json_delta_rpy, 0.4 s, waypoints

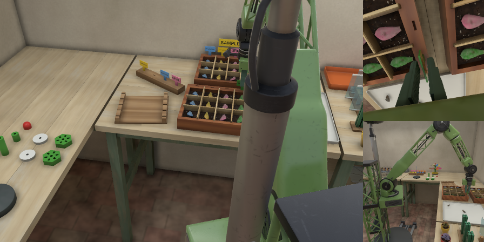R 806 -172 74, 0 0 -100, 92 -39 0, 16. Base. Camera -363 368 831, 78 -19 -60, -23 -97 1

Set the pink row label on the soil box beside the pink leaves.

{"arm": {"position": {"x": 12.5, "y": 22.9, "z": 31.0}, "rotation": {"roll": 0.0, "pitch": 0.0, "yaw": -2.9}}}
